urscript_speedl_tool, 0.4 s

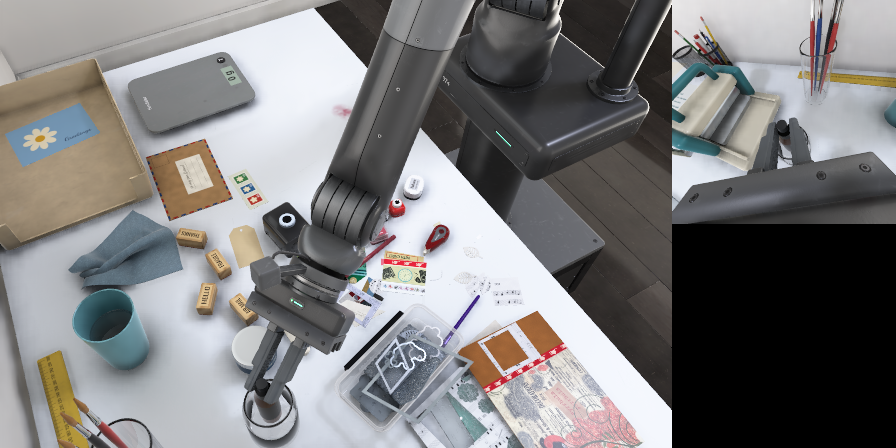R -83 634 240, -44 57 -69, -85 0 53, 17. Camera 772, 0 80 60, 100 0 0

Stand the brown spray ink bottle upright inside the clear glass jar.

speedl(in_tool([-0.062, 0.000, 0.042, 0.00, 0.00, 0.00]), a=5)
rq_move(255)
